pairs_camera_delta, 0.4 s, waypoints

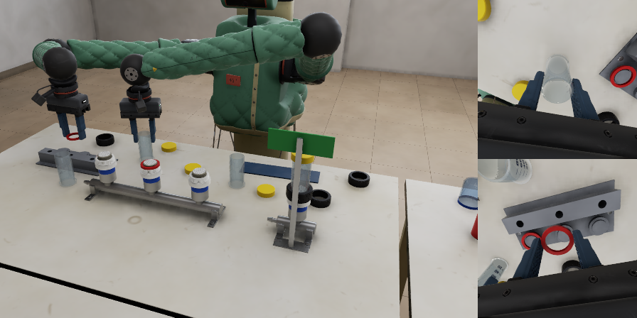R -484 -74 1215, -1 88 47, -95 -16 28, 46. L -284 -64 1244, 0 88 48, -100 1 -2, 40. Base. Camera 612, 1 -88 -48

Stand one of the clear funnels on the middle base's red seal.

R: position x=+15 y=+1 z=-10 grip=-12 | L: position x=+24 y=-31 z=-22 rotation rx=+0.0 ry=-0.1 rz=+0.1 grip=-12 | base forward=+0 left=+0 turn_left=+0.1
